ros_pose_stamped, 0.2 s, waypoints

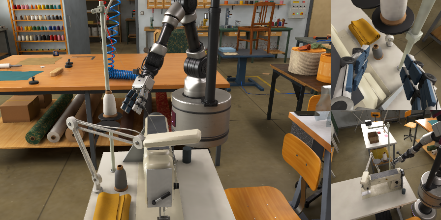R 378 365 1091, 42 59 -69, 67 -71 -20, 68. Camera 296 1600 1549, -5 -93 -36, -100 6 0
pose: {position: {x: 0.3783, y: 0.3649, z: 1.0910}, orientation: {x: -0.869, y: -0.302, z: -0.319, w: 0.228}}
gripper: {position: 0.0680}

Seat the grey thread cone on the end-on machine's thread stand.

pose: {position: {x: 0.3829, y: 0.3937, z: 1.0700}, orientation: {x: -0.836, y: -0.339, z: -0.314, w: 0.295}}
